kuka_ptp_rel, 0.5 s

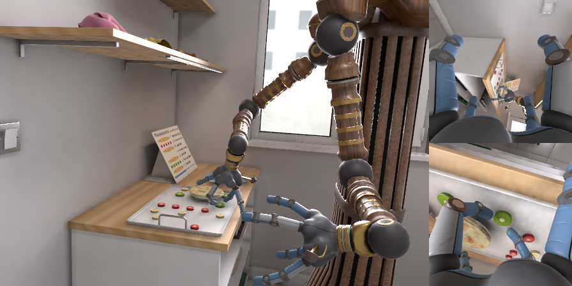R joints 29 54 -122 107 31 -87 39, 468 -24 20, 24 -16 -96, 54 84 0, 49, tips 0 -34 164, 146 0 157, 0 35 163, -146 0 158. L joints 25 -14 64 96 88 -107 131, 239 561 142, 92 -31 -25, 39 62 67, 195, tips 0 110 179, 110 0 179, 0 -110 179, -110 0 179. Torso joints 518. Base. Camera 213 1417 512, 20 -97 -16, -98 -21 5

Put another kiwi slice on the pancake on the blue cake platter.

R: PTP_REL {A1 -0.64, A2 -0.39, A3 -0.75, A4 -1.97, A5 -0.37, A6 1.68, A7 0.23}
R: GRIP(46.0)
R: SET_thumb({thumb_x 0.0, thumb_y 2.1, thumb_z -0.6})
R: SET_middle({middle_x 0.0, middle_y -3.3, middle_z -0.4})
